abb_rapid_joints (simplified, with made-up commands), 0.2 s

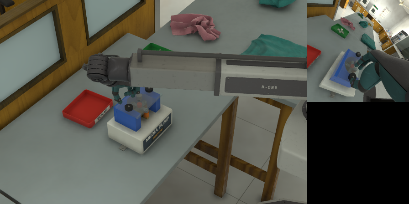R joints -28 90 235 -31 -112 122, 675 226 213, -1 0 -100, -17 -99 0, 37, tips 15 22 122, 23 74 123, 6 74 122, -8 31 78, -18 32 70. Torso joints 697. Base. Camera -139 1199 1337, 43 -60 -67, -82 -57 -2
MoveAbsJ [-28.2,89.7,234.8,-30.7,-111.7,121.8], v10, fine, tool0;
g_MoveTo 37.1;
Set_thumb [14.9,21.6,122.1];
Set_index [23.3,73.7,123.0];
Set_middle [6.2,73.7,122.5];
Set_ring [-8.4,31.4,78.4];
Set_little [-18.2,32.4,70.1];
Set_torso [696.7];
Set_base [0.0,0.0,0.0];

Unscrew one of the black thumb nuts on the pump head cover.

MoveAbsJ [-28.0,88.7,239.6,-28.7,-113.2,126.8], v100, fine, tool0;
g_MoveTo 37.6;
Set_thumb [15.3,21.0,121.8];
Set_index [23.3,73.9,123.1];
Set_middle [6.2,73.9,122.5];
Set_ring [-8.4,31.5,78.4];
Set_little [-18.0,32.1,69.5];
Set_base [0.0,0.1,0.0];
